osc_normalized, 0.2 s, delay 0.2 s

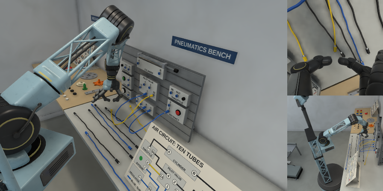R 795 64 90, -2 3 -100, -40 92 4, 15, tips 0 -21 158, 30 125 157, 0 18 160, -30 125 157. Base. Camera -202 -471 769, 84 25 -49, 31 -95 5

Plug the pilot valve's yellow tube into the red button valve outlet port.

[-0.053, -0.018, -0.131, 0.000, 0.000, 0.014, 0.80, 0.000, 0.000, 0.000, 0.000, 0.000, 0.000, 0.000, 0.000, 0.000, 0.000, 0.000, 0.000, 0.000, 0.000, 0.000]
